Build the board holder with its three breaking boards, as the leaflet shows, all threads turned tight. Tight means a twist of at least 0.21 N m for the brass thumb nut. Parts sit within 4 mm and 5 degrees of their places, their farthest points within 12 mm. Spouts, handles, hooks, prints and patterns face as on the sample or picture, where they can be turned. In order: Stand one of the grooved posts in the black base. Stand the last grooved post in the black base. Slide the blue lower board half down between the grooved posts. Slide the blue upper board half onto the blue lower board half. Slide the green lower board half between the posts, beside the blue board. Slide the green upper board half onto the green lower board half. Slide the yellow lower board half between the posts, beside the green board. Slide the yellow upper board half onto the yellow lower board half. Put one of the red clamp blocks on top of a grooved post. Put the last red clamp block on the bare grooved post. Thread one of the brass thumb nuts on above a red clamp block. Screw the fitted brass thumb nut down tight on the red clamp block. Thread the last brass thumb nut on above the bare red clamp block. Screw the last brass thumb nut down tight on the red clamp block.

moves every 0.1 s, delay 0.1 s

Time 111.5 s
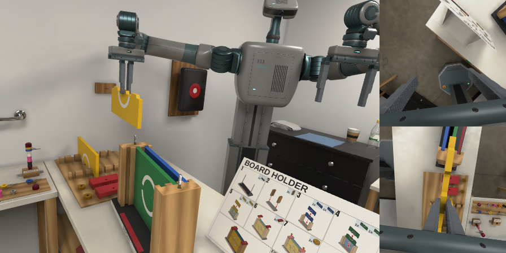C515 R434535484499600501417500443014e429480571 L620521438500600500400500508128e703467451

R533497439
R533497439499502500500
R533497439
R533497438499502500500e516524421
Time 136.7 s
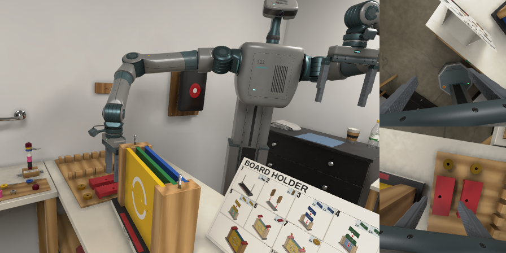C515 R426621473500600500438500578077e429507544 L620521438500600500400500508128e703467451

hold
R501506501
R500515501
R500526501
R501533501
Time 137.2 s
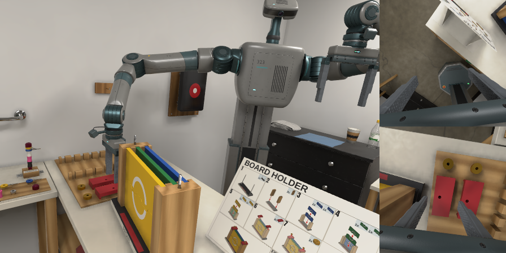C515 R426623473500600500438500578077e429508544 L620520438500600500400500508128e703467451

R501532501
R501527501
R501516501
hold
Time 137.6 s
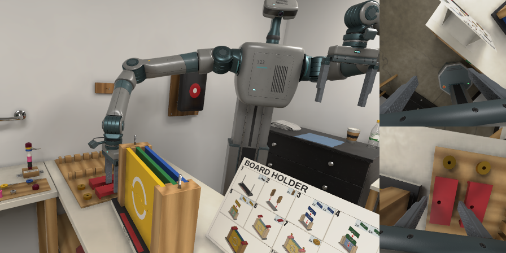C515 R426634473500600500438500578077e431514540 L620521438500600500400500508128e703467451

R501501501499500501500
hold
hold
hold
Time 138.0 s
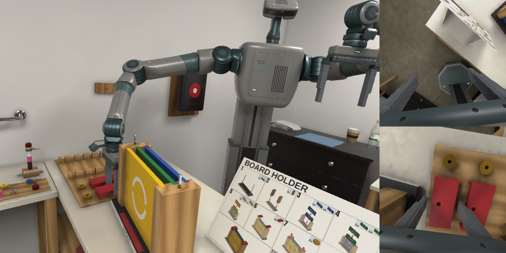C515 R426636473500600500438500578077e431515540 L620521438500600500400500508128e703467451

R501498501500500500460
R501498501500500500460
R501498501500500500460
R501498500500500500490
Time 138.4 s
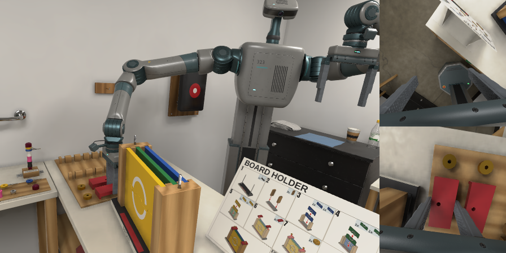C515 R426636473500600500438500578055e431515540 L620521438500600500400500508128e703467451

R501492500500500500490
R501481500500500500490
R501464500
R503447499
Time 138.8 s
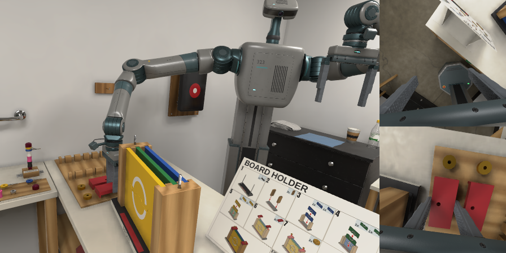C515 R426633473500600500438500578055e431514541 L620521438500600500400500508128e703467451

R505435498
R506429496
R506426495
R507426494
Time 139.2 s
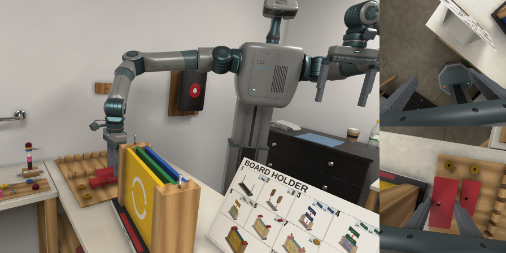C515 R427613472499600500438500578055e429504546 L620520438500600500400500508128e703467451

R508426494500501500500
R508426493
R509426491
R511427490
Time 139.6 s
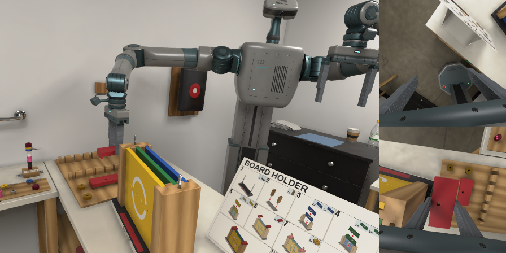C515 R429592469499600500438500579055e428496551 L620521438500600500400500508128e703467451

R514429486
R518431482500501499500
R524440473
R532453463500502500500e506516453
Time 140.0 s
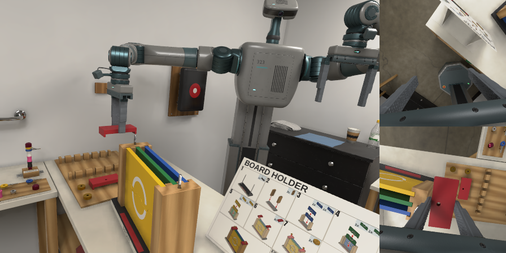C515 R433568465500600499439500579055e428493550 L620520438500600500400500508128e703467451

R539469454501502500500e510520441
R544482448500503501500e514521435
R546492445e519521431
R547496445500503500500e523520431
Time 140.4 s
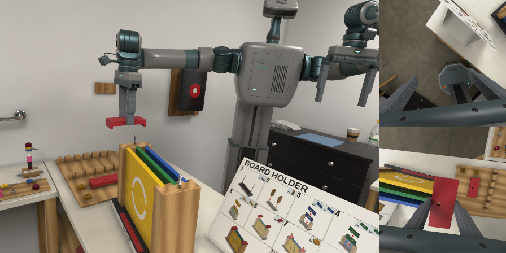C515 R445556448500600500441500581055e430499534 L620521438500600500400500508128e703467451

R548498445e526517434
R548498445499503500500
R548498444
R548498444499503501500
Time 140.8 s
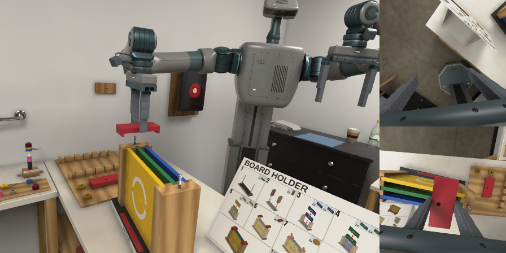C515 R458556431500600501443500582055e437505512 L620521438500600500400500508128e703467451

R548499444
R548498444499503500500
R548498444499502500500
R548498445499503500500
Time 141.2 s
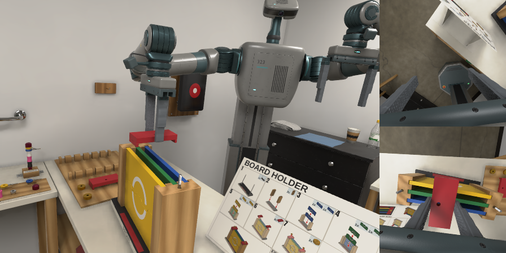C515 R475556409500600501446500584055e449508491 L620521438500600500400500508128e703467451

R546503447
R544513450499502501500
R536522459499502501500
R525527472e534506476
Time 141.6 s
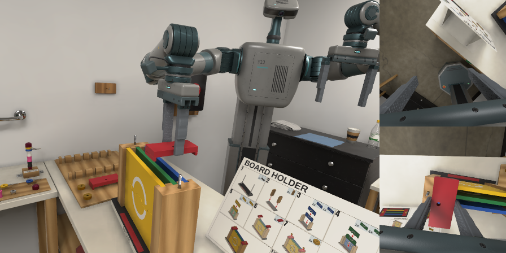C515 R489558391500600501448499586055e465508474 L620521438500600500400500508128e703467451

R513524485
R505515494
hold
hold
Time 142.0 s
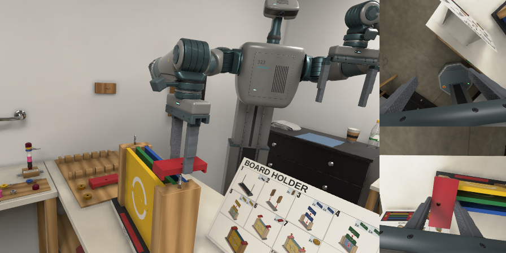C515 R494565385499600500449500586055e473509468 L620521438500600500400500508128e703467451

hold
hold
R500499502
R500501502
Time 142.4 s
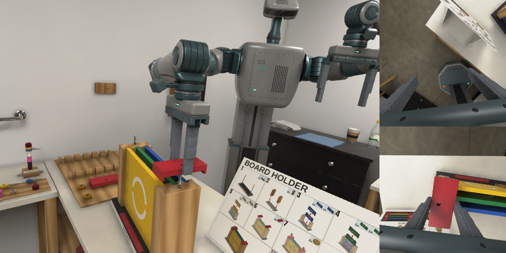C515 R494566385500600500449500586055e473510468 L620521438500600500400500508128e703467451

R499503502
R499504502
R500505501
R500505501
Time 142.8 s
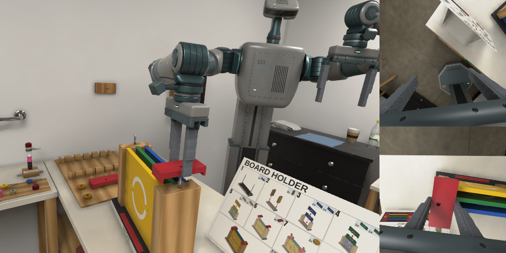C515 R494567385500600500449500586055e473510468 L620521438500600500400500508128e703467451

R501506501
R501506501
R501506502
R501506502
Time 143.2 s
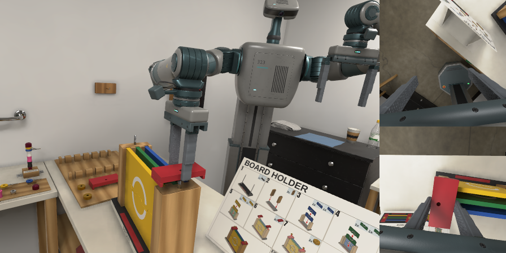C515 R494570385500600500449500586055e473512468 L620521438500600500400500508128e703467451

R501506502
R501506502
R501506501
R501505501
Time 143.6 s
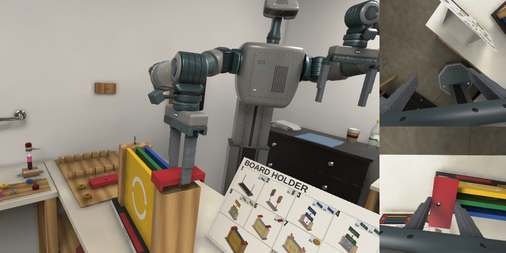C515 R494572385500600500449500586055e473513468 L620521438500600500400500508128e703467451

R501505501
R501505502
R501506502
R501506502
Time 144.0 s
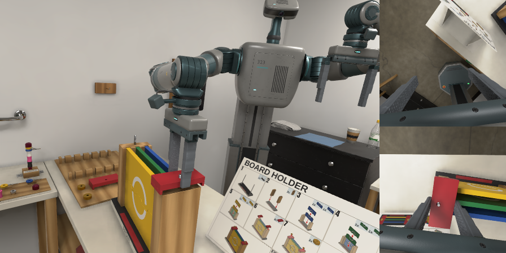C515 R494574385499600500449500586055e474514468 L620521438500600500400500508128e703467451

R501506502
R501498502
hold
hold
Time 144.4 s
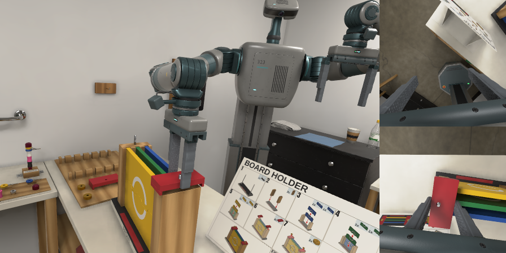C515 R494575385500600499449500586055e474515469 L620520439500600500400500508128e703467451

hold
hold
hold
R500498502
hold
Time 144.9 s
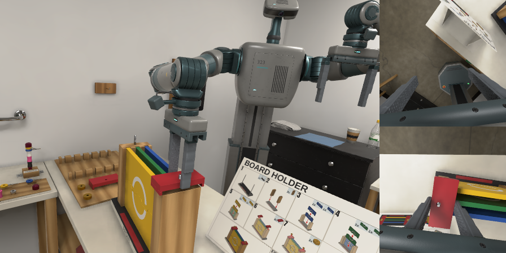C515 R494575385500600500449500586055e474514468 L620521438500600500400500508128e703467451

hold
R501498503
R502498502
R502499501
R502499500
R501499500
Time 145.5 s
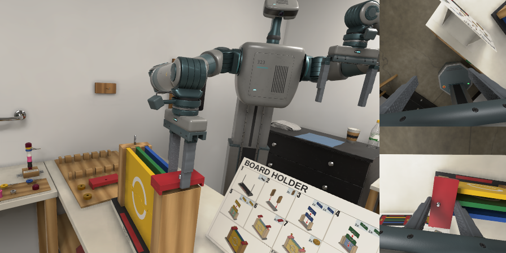C515 R493575385499600500449500586055e474514469 L620521438500600500400500508128e703467451

hold
hold
R500501502
R500502502
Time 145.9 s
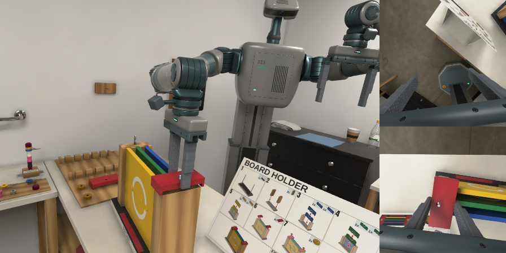C515 R494575385500600500449500586055e474514468 L620521438500600500400500508128e703467451

R500504502
R500506502
R500508502
R500499501
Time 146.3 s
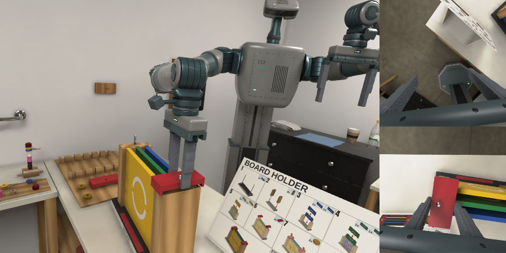C515 R494575385500600499449500586055e474515468 L620520438500600500400500508128e703467451

R500499502
hold
hold
hold
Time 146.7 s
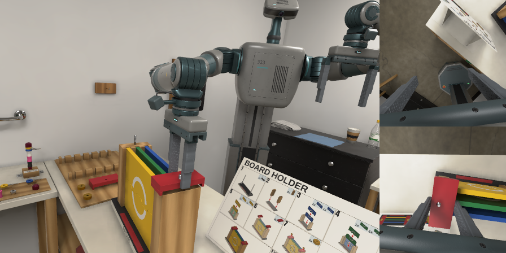C515 R494575385500600500449500586055e474515468 L620521438500600500400500508128e703467451

hold
hold
R500499503
R499499504
R498499503
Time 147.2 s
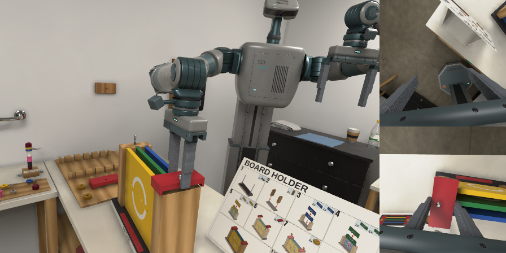C515 R494575385500600500449500586055e474515469 L620521438500600500400500508128e703467451

hold
R499499500
R500499500
R501499500
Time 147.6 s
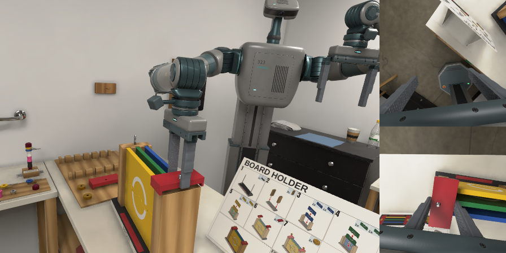C515 R493575385500600500449500586055e473515469 L620521438500600500400500508128e703467451

R502499500
R503499501
R503499503
hold
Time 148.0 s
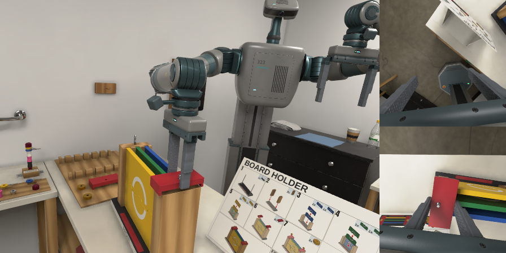C515 R493575385500600500449500586055e474515468 L620521438500600500400500508128e703467451

R500498504
R500498504
hold
R500499502
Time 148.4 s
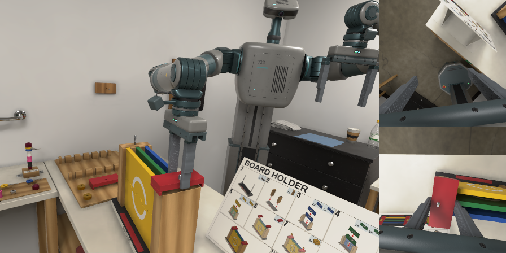C515 R493575385499600500449500586055e473515469 L620521438500600500400500508128e703467451

hold
R500501502
R501502502
R501504502
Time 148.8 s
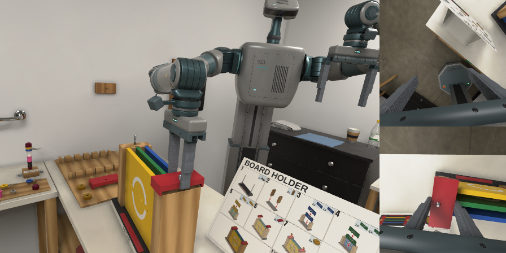C515 R493575385500600500449500586055e473515469 L620521438500600500400500508128e703467451

R501504502
R500504502
R500503502
hold
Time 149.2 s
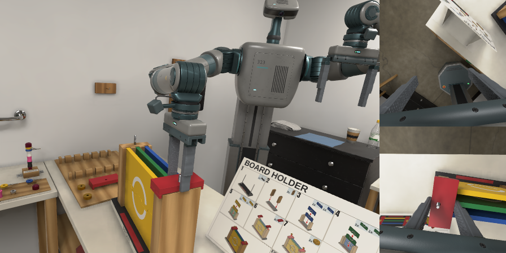C515 R493577385500600500449500586055e474516469 L620521438500600500400500508128e703467451

hold
hold
R500499501
hold
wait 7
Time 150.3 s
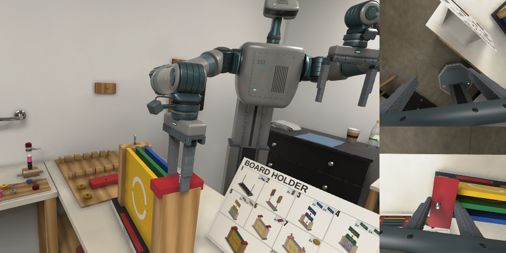C515 R493577385500600500449500586055e474516469 L620521438500600500400500508128e703467451

R501499502500500500517
hold
hold
hold
R500494501
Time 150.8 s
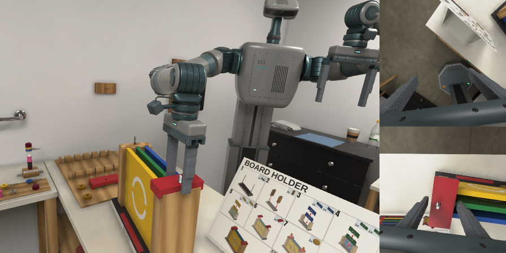C515 R493577385500600500449500586072e474516469 L620521438500600500400500508128e703467451

R501485501
R500471503
R498454506
R490447515
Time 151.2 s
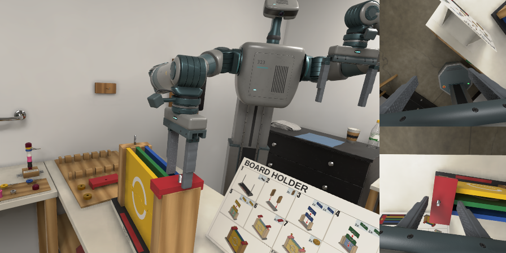C515 R493572386500600500449500586072e474514469 L620521438500600500400500508128e703467451

R478454529500499500500
R467470543500498500500
R459487552e453499541
R455499556500498500500
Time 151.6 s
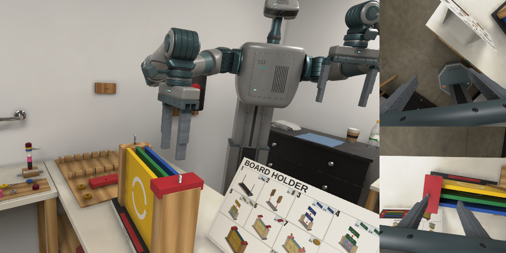C515 R486558395499600499448500585072e465510474 L620521438500600500400500508128e703467451

R455506558501498499500
R455507558501498499500
R456508558501498500500
R456507558501498500506
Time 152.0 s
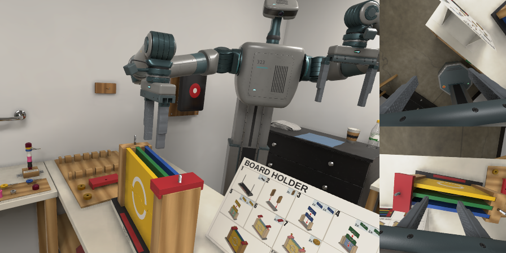C515 R471560414500600499446501584072e449510492 L620520438500600500400500508128e703467451

R456507558501498500500
R456507558501498500500
R455507558501498500500
R456507558500497500500
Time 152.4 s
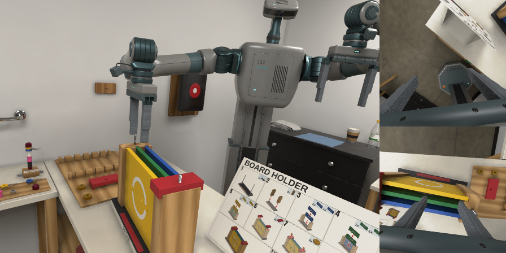C515 R457563433500600500444500583078e437509512 L620520438500600500400500508128e703467451

R456506558
R456507558500498500500
R456507557501498500500
R457511556501498500500
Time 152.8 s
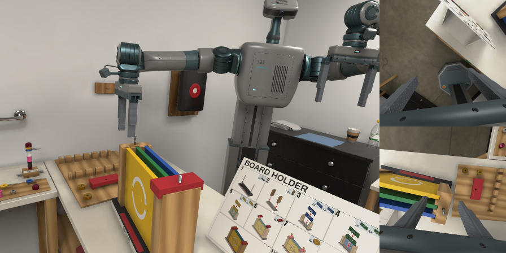C515 R442566452500600499442501581078e430503534 L620520438500600500400500508128e703467451

R459520553501498500500
R462531549500498500500
R468544542
R473553535
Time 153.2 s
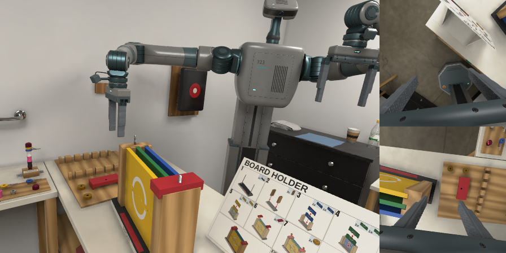C515 R430572467500600500440500580078e427493552 L620520438500600500400500508128e703467451

R478559530500499500500
R479562528
R480563527500499501500
R480563527500499501500
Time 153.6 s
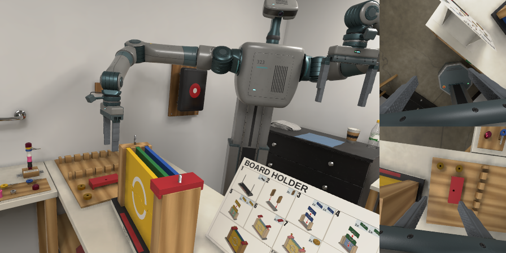C515 R421594479501600500439500579078e427490557 L620521438500600500400500508128e703467451

R481563526
R482558524
R485548520500499501500
R489533515
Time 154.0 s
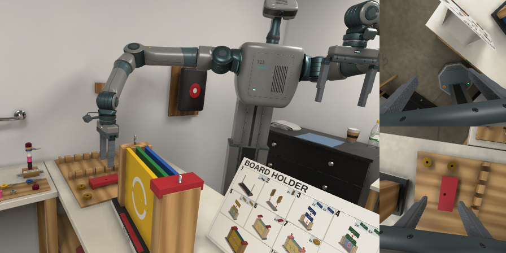C515 R416612486500600500438500579078e428495555 L620521438500600500400500508128e703467451

R495518509
hold
hold
hold
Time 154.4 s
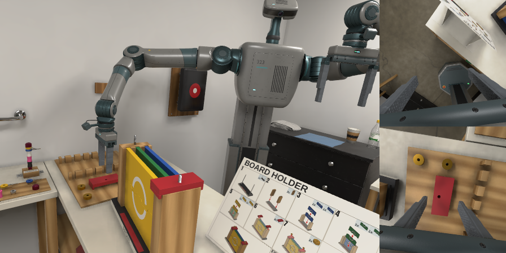C515 R413621490500600500438500578078e428498554 L620521438500600500400500508128e703467451

R501499501
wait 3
R500499500
hold
hold
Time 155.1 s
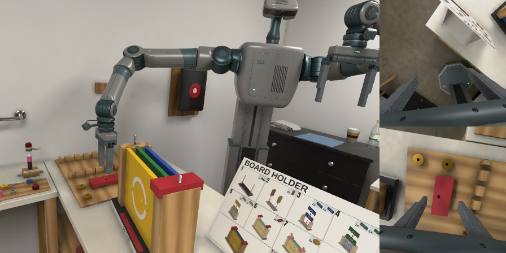C515 R413621490500600500438500578078e428498554 L620521438500600500400500508128e703467451

hold
hold
R502506501
R502515501
R502526501
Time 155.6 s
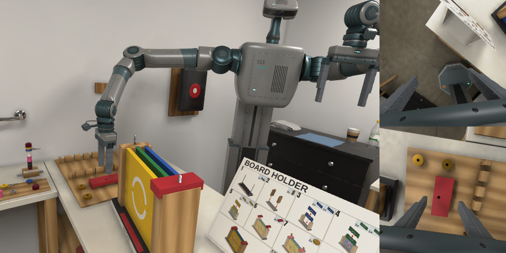C515 R413622490500600500438500578078e428499553 L620521438500600500400500508128e703467451

R501533501
R500532501e504521487
R501526501e503517486
R501515501e502511490
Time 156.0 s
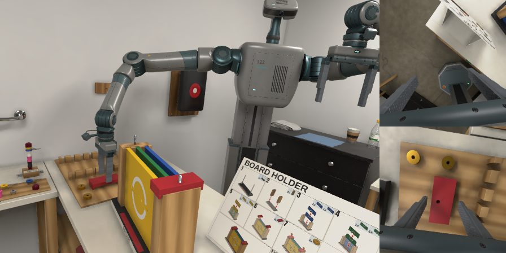C515 R413633490500600500438500578078e429505550 L620520438500600500400500508128e703467451

hold
R501501501
hold
hold
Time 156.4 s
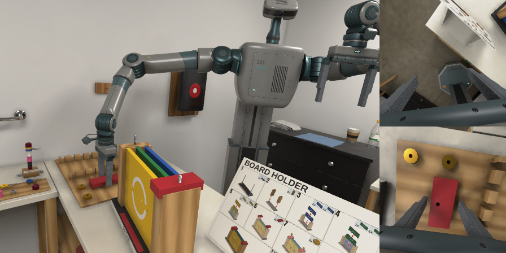C515 R413636490500600500438500578078e429508548 L620520438500600500400500508128e703467451

hold
R501499501500500500460
R501499501500500500460
R501498501500500500460
R501498501500500500490
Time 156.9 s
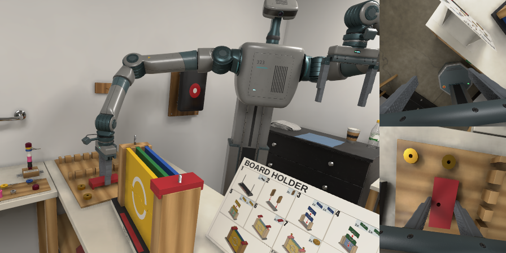C515 R413636490500600500438500578055e429508548 L620521438500600500400500508128e703467451

R501492501500500500490
R501482501500500500490
R501466500499499500500
R502449500499497500500
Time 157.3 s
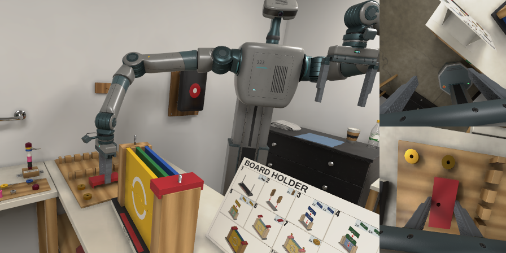C515 R413634490500600500438500578055e429507549 L620521438500600500400500508128e703467451

R504440498500493500500
R508441496500486500500
R511449493500481500500
R512457492500478500500
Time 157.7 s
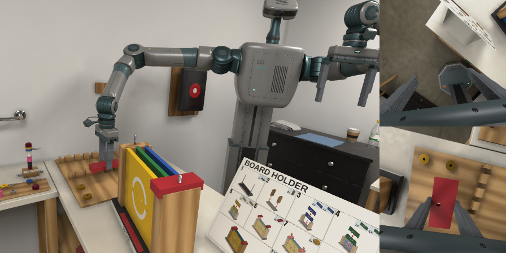C515 R414615489499600500430500572055e428496555 L620520438500600500400500508128e703467451

R512463491500476500500
R512466492500476500500
R512467491500475500500
R512467492500475500500
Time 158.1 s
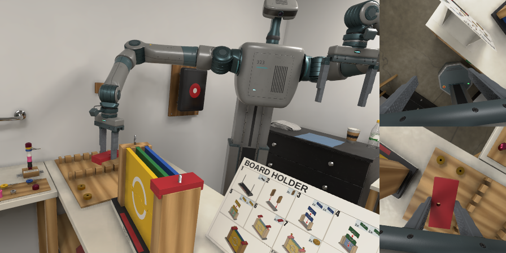C515 R418603486499600500414500551055e428491558 L620521438500600500400500508128e703467451

R513467492500475500500
R513467491500476500500
R513467491500476500500
R513467491501476500500
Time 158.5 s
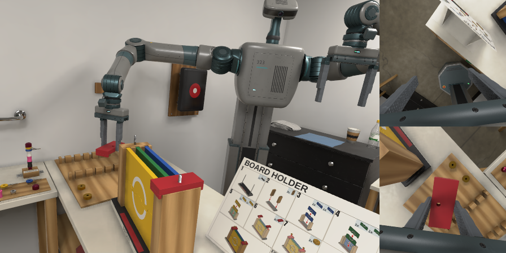C515 R421593482499600500403500524055e428488560 L620521438500600500400500508128e703467451

R512467492501476500500
R513467491500475500500
R513467492500475500500
R513467492500475500500
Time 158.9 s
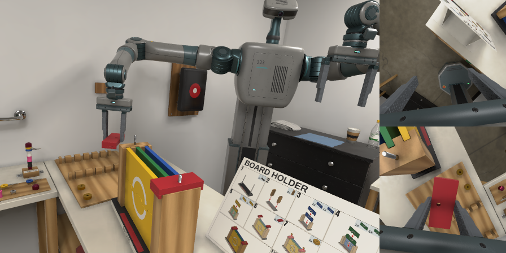C515 R425584479500600500400500500055e428487560 L620521438500600500400500508128e703467451

R512467492500476500500
R512468492500476500500
R512468491500476500500
R513468491500475500500
